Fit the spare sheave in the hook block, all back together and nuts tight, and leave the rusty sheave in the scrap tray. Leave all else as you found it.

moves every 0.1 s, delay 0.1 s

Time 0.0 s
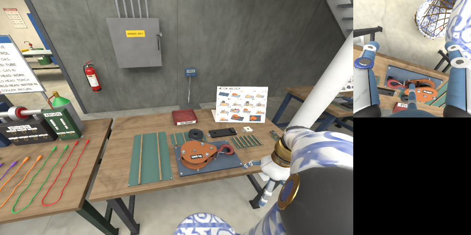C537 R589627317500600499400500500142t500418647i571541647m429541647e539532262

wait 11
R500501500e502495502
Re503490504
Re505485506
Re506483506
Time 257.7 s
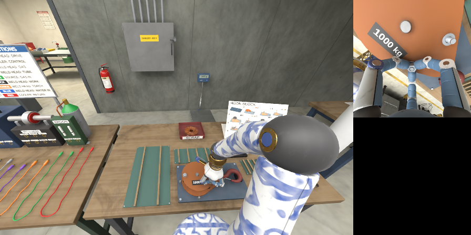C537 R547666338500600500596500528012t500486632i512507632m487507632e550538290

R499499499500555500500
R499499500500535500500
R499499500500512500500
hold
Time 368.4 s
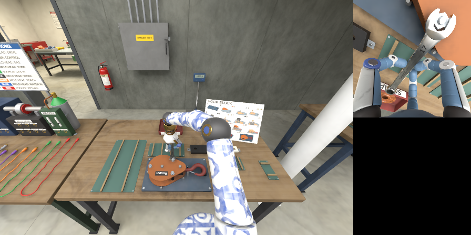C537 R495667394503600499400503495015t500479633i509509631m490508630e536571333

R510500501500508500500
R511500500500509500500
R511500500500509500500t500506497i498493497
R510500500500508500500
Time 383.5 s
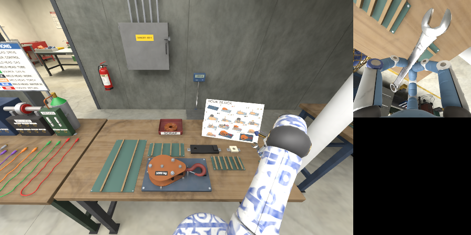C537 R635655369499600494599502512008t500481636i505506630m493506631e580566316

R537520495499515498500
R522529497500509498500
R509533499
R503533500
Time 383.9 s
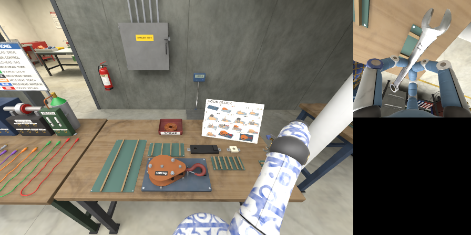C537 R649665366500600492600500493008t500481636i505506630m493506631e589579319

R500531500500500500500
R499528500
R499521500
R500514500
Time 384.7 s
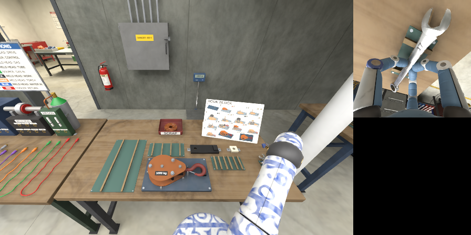C537 R649682366500600492600500493008t500481636i505506630m493506631e592588322

R500500500
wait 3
Rt500508493i499497498m501497498
Rt500502496i506501501m495501500
Rt500496498i513505502m488505502
Rt500494498i516507503m486506503
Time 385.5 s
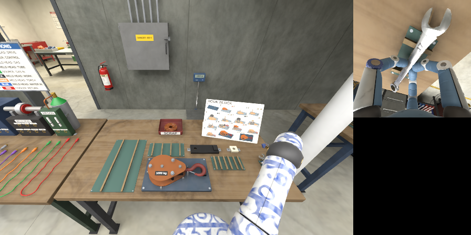C537 R649682366500600493600500493009t500481635i506506630m492506630e592588322

Rt500494498i514506502m488506502
Ri507503501m494503501
Rt500499500m498501500
Ri499500500
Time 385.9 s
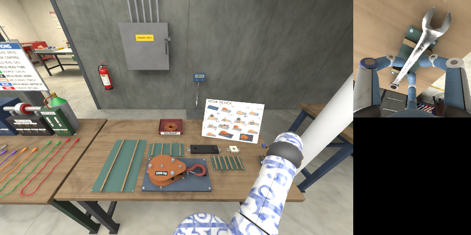C537 R649682366500600493600500493035t500475632i522513633m478513633e592588322

Ri499500500
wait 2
R500494500
R500487500501500500500
R500478499503500500500e500482491
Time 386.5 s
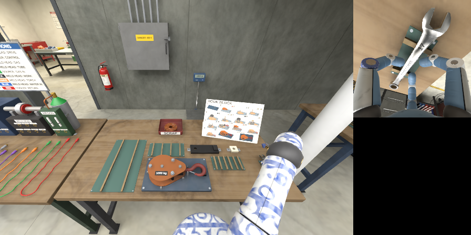C537 R649681366500600493600500493034t500475633i521513633m478513633e592588322

R500471499505500500500e499476487
R499473499505500500500
R499481500503500500500
R500490500
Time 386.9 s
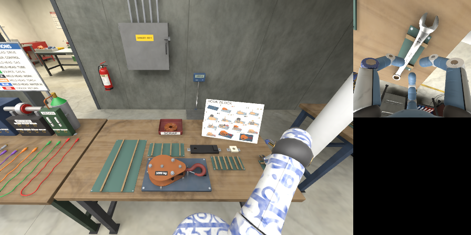C537 R649671366500600499600500493034t500475633i521513633m478513633e591579318

hold
hold
R500500500501500500500
hold
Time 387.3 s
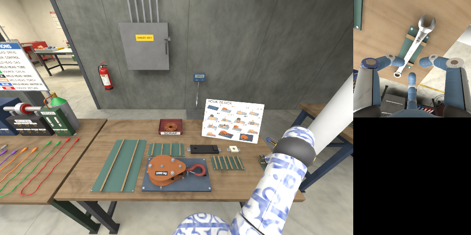C537 R649668366500600499600500493034t500475633i521513633m478513633e591578317

R500500500500500500500
hold
hold
R500505500
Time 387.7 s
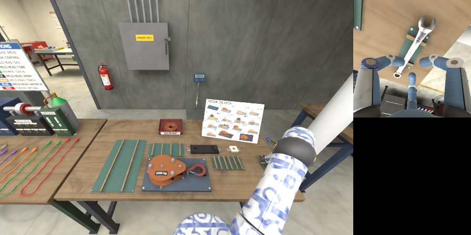C537 R649669366500600500600500493034t500475633i521513633m478513633e591577317

R500512499
R500518499
R500521499
R501521500500499500500
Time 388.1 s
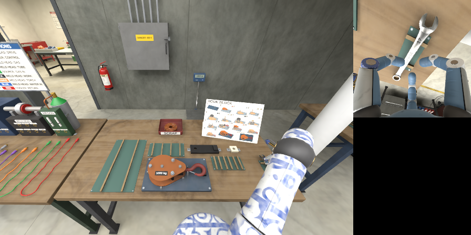C537 R649673366500600500600500493034t500475633i521513633m478513633e592579317

R500520500
R500515500
R500511500
R500509500
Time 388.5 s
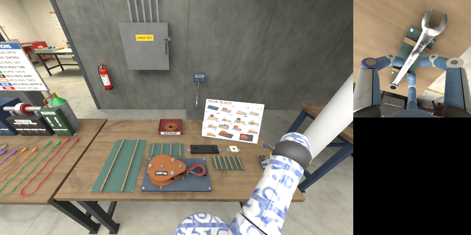C537 R649682366500600500600500494034t500475633i521513633m478513633e593584319

R500508500
hold
hold
Rt500503500i498498500m502499500
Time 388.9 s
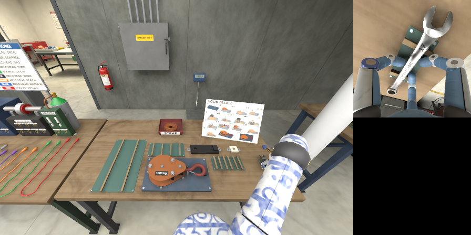C537 R649685366500600500600500494034t500475633i521513633m478513632e594585319

Rt500505500i496497500m504498500
hold
Rt500499499i496498500m504498500
Ri495498500m504497500
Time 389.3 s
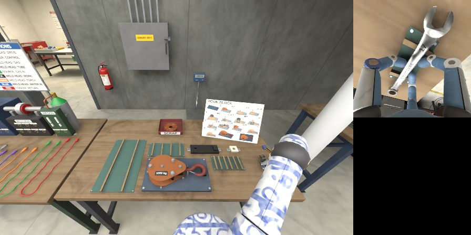C537 R649685366500600500600500494026t500479633i518510633m482511632e593585319

Rt500498500i495497500m504497500
Ri496497500m504497500
Ri495497500m504497500
Ri495497500m502499500
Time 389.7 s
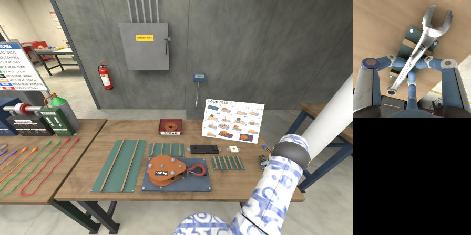C537 R649685366500600500600500494021t500476633i514508633m486508633e594585319

Ri495497500m499500500
Ri495496499
Ri495496499
Ri494496499
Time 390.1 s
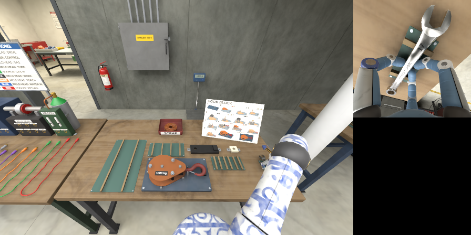C537 R649685366500600500600500494018t500475633i509506634m486508633e594585319

Rt500504499i498498498m502499499
Rt500506498i496496496m504498498
Rt500507497i496496495m505497497
hold
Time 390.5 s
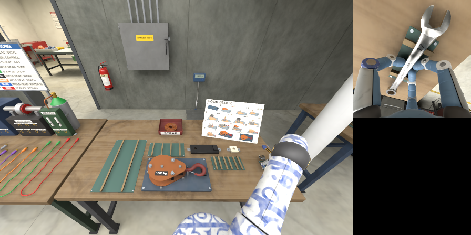C537 R649685366500600500600500494015t500477633i507506633m488507632e594585319

hold
R500494500t500507497i495494495m504497498
R500488500
R500482500i495493495m503497498
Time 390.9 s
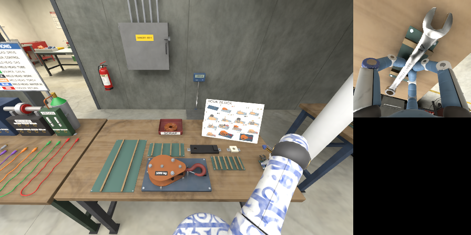C537 R649683366500600500600500494013t500477633i505507632m490506631e593585319

R500477500t500507496
R500476499
R500476499i496493495
R500477500
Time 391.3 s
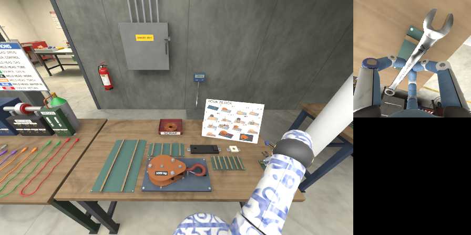C537 R649674366500600500600500494012t500477633i505506632m491506631e592580318

R500476500
R500476500
R498477500500499500500
R488482500500493500500
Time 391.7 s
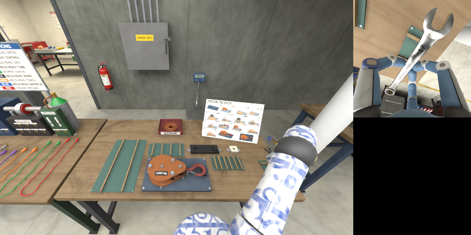C537 R649664366500600500600500494012t500477633i505506632m491506631e590576316

R477487500500485500500
R464492501500477500500i497492496
R454497501500470500500
R446499501500466500500
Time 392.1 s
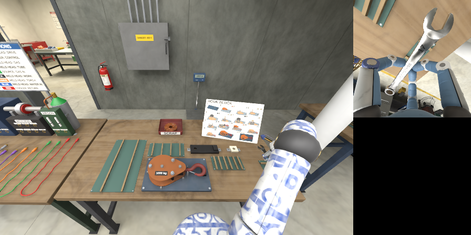C537 R638660366500600500598500520012t500477633i505506632m491506631e585567314

R443498501499463500500
R442498501499463500500
R442499501499462501500
R442499501500463501500
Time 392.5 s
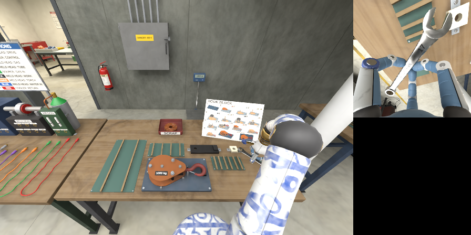C537 R613659367501600500573499568012t500477633i505506632m491506631e574556310

R442498501500463500500e484485490
R442498501499463500500
R443499501499463500500
R442499501500462501500
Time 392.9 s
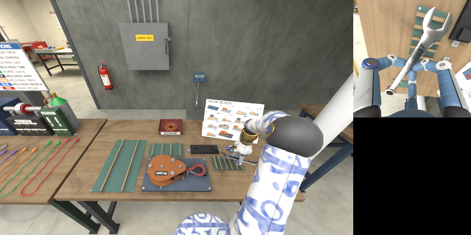C537 R589659368501600500526500597012t500477633i505506632m491506631e566549305

R443498501500462501500
R444498500499463501500i497492496m501497499
R443499501499464500500
R443500501500463500500
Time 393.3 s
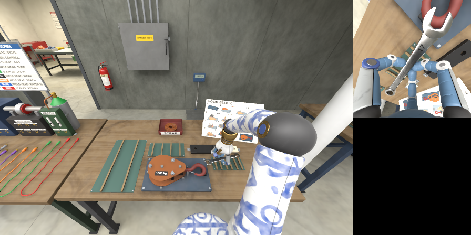C537 R564659368500600500470500595012t500477633i505506632m491506631e559546304

R442499501500463501500
R443499501500463501500
R443499501500463500500
R443500501500463500500
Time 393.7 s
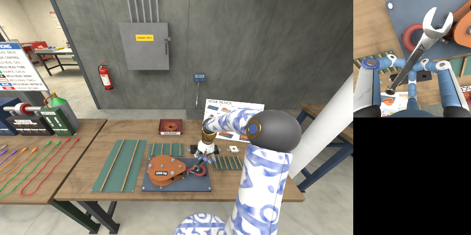C537 R539659369500600500424500565012t500477633i505506632m490506631e553545306

R443500501500463501500
R443500500500463501500e491509515
R443499501500463500500t500508495i498491496m500498499
R443500501500463500500
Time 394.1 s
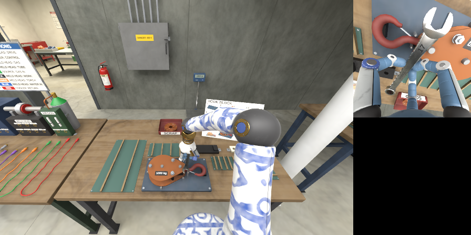C537 R514659369500600500401500514012t500477633i505506632m490506631e548548311

R443500501500463501500
R443500500500463501500
R443500500501463501500
R442500501501463501500
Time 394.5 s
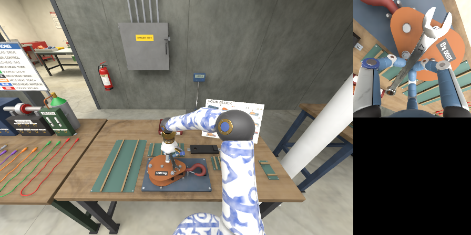C537 R490659370500600499409500459012t500477633i506506632m490506631e541554320

R443500501501463501500
R443500501501463501500
R444500501501464500500
R447500501501466500500
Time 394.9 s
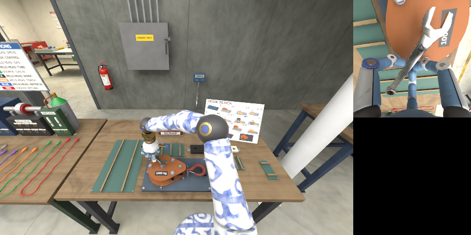C537 R465659371500600500444500417012t500477633i506506632m490506631e529564328

R451500501501468501500
R460499500500473501500
R470499500501480501500
R479500501501486501500
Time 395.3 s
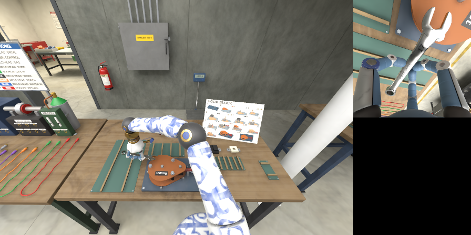C537 R446660371501600499485499401012t500477633i506506632m490506631e515576332

R487500500501491501500
R494500500
hold
R500499501500500500500
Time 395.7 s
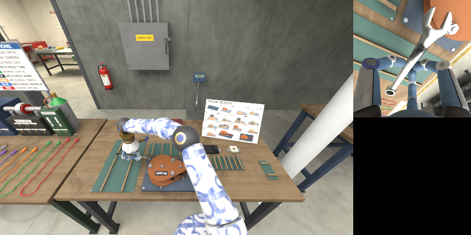C537 R440660371500600500497500400012t500477633i506506632m490506631e510579332

hold
R500499500
R501499499
hold
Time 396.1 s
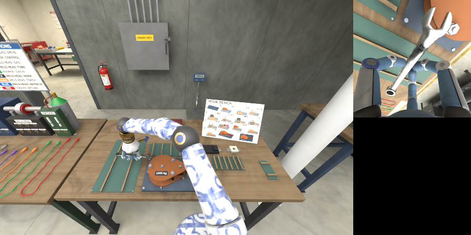C537 R440660371500600500497500400012t500477633i506506632m490506631e510579332

R499500497i497492496m499497500
R498501492501500500500
R496502485502499499500
R494504479503499499500e500493496
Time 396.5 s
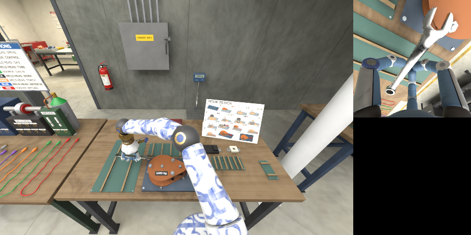C537 R440660369500600501497501400012t500477633i505506632m490506631e510579332

R493506475503499499500
R494507475503499500500
R496508481502499500500
R500510491
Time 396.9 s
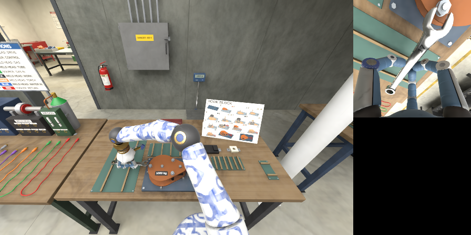C537 R437663359501600506499506400012t500477633i505506632m490506631e509575329

R502508498
R502504500
hold
hold
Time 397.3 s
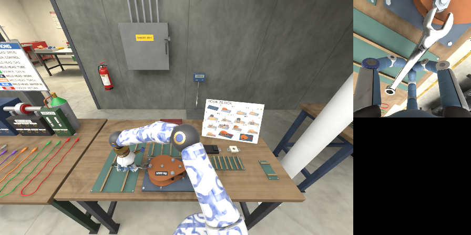C537 R437666358501600506499506400012t500477633i505506632m490506631e509575329

hold
R501500501
R502501502501498502500
R504502502
R505500501501499501500
R505499501
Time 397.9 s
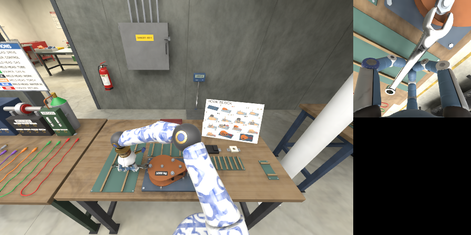C537 R438667358499600506501506400012t500477633i505506632m490506631e510575330

R506499502
R506499502
R506499502
R506500501
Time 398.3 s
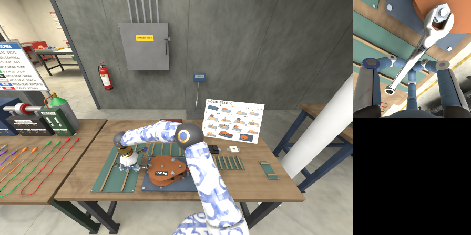C537 R441667359499600507501507400012t500477633i505506632m489506631e512574330

R505500501
hold
R500499500
hold
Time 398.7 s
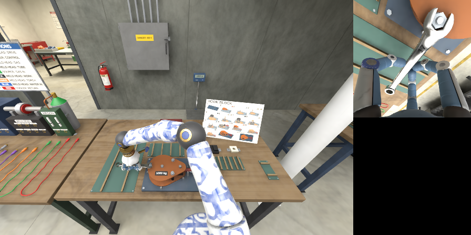C537 R442667360499600507501507400012t500477633i505506632m489506631e514573330

hold
R500500502498500500500
R500500506494500500500
R500501509494502500500
R500501510497505501500
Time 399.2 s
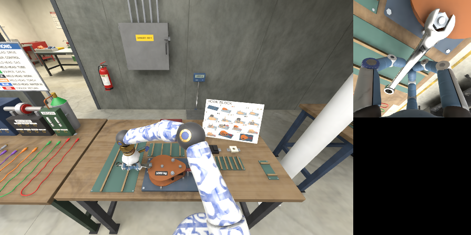C537 R442667361499600503501503400013t500477633i505506632m489506631e514575331

R500500509499508501500m501498499
R500500510500509500500
R501500510500509500500
R501500511500509500500
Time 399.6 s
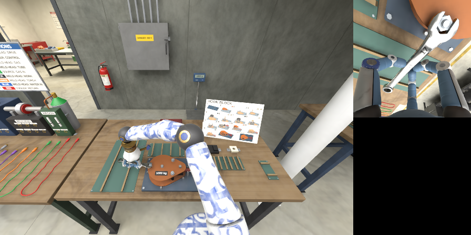C537 R442668364499600500490500400013t500478632i504507633m489506631e513578333

R501499510500507500500
R501499507501505500500
R501499505501503500500
hold
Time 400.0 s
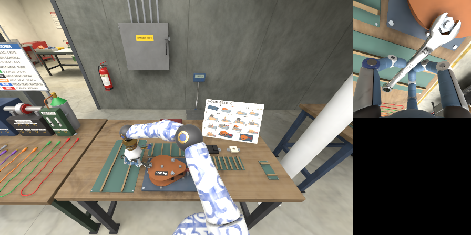C537 R443668367499600500480500402013t500479632i504508633m489507631e512578333

hold
R500500502500500500500i499489495m502497498
hold
R500500504500504500500
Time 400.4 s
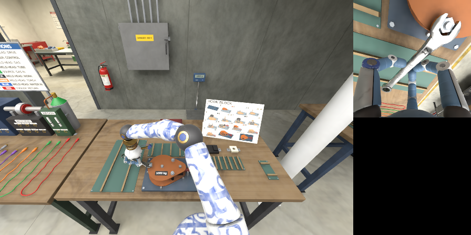C537 R443668368499600500479500402013t500478632i504508633m489507631e512578333

R502499508500509500500
R503499511500512500500
R504499513500514500500
R504500512500512500500
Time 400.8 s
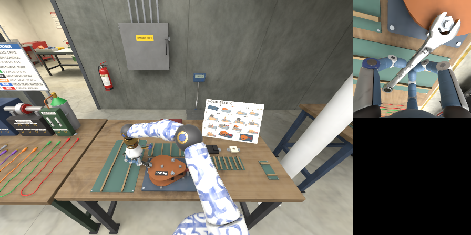C537 R444668370499600500468500405013t500479632i505508632m490507631e512579333

R504500510500509500500
R503499507500505500500
hold
hold
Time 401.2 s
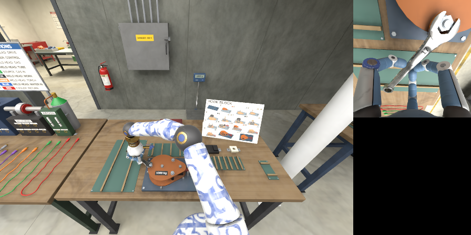C537 R445668373499600500455499411013t500479632i505508632m490507631e512579333

R503499506501504500500
R505499508501508500500
R506500509500509500500
R506500509500508500500t500506497i498488495m502497498
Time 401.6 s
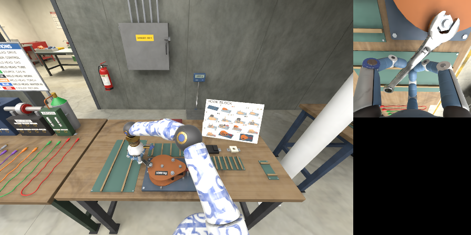C537 R445668374499600501450500414013t500479632i505508632m490507631e512579333

R505499507500506500500
R503499505
hold
hold
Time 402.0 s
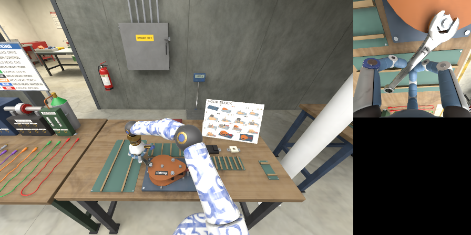C537 R446668375499600501442500418013t500479631i505509633m490508631e512579333

R504499506500503500500
R506499508500507500500
R507500509500509500500
R508500509500508499500
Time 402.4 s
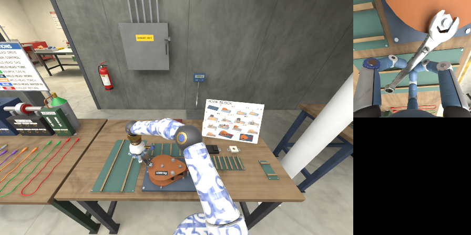C537 R447668376499600501439500421013t500480631i505509633m490508631e512579333

R506499507500505499500
hold
hold
R506500506500504500500
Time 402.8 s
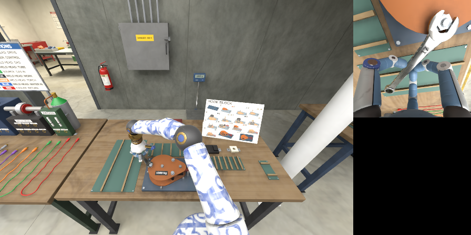C537 R448668377499600501433500426013t500480631i505509633m490508631e512579333

R508500508500507500500
R507499507501506500500
Rt500505498m503496497
hold
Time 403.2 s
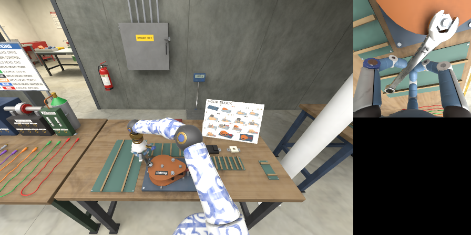C537 R449668378499600501428500431013t500480631i505509633m490509631e513579333

hold
R506500506500503500500
R508500507500506500500
hold
